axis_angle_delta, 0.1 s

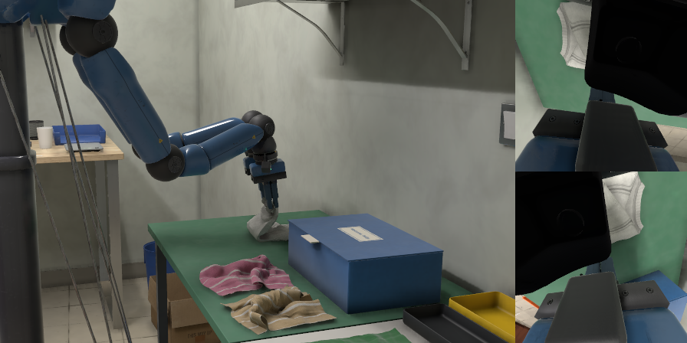R 580 -35 911, 16 3 -99, 98 -16 16, 7. L 596 72 912, 15 -8 -99, -97 15 -16, 3. Base. Camera -39 -1748 1334, 31 93 -18, 95 -32 0

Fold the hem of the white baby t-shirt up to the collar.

right position: 1.9 -0.4 -1.0; rotation: 0.17 0.99 0.01 1.6; gripper: 0.8
left position: 1.9 -0.3 -1.1; rotation: 0.10 0.99 0.00 2.2; gripper: 0.1
base: 0.0 0.0 0.0
